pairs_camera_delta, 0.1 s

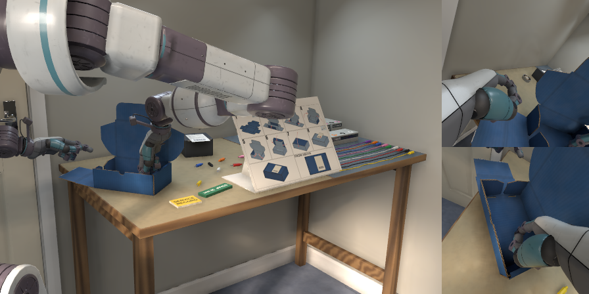R -218 107 1543, 13 99 -5, -42 10 90, 0, tips 44 96 117, 40 138 149, 7 50 80. L -487 43 1650, 88 47 10, -2 23 -97, 0, tips 44 -96 118, 40 -136 149, 8 -50 80. Base. Camera 557, 1 -96 -26

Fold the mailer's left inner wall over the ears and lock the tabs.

R: position x=+2 y=+10 z=-1 rotation rx=-2.7 ry=+0.3 rz=-1.9 thumb thumb_x=+0 thumb_y=+0 thumb_z=+0 index index_x=+0 index_y=-3 index_z=+1 middle middle_x=+0 middle_y=+0 middle_z=+0 | L: position x=-10 y=+7 z=+6 rotation rx=+2.5 ry=-1.8 rz=+2.9 thumb thumb_x=+0 thumb_y=-1 thumb_z=+1 index index_x=+0 index_y=+0 index_z=+0 middle middle_x=+0 middle_y=+0 middle_z=+0 | base forward=+0 left=+0 turn_left=+0.0
